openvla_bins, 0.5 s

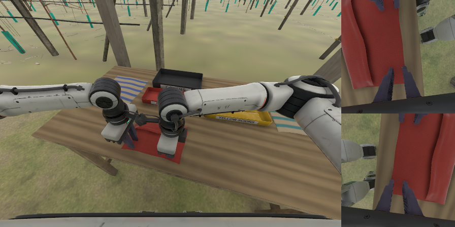R 2 150 448, 0 66 75, 24 -73 64, 23. L -156 120 475, 0 65 76, -24 74 -63, 23. Base. Head 0 49. Camera 472, 0 -66 -75

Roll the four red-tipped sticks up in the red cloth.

127 132 126 128 128 128 46 127 132 126 128 128 128 45 128 128 128 128 128
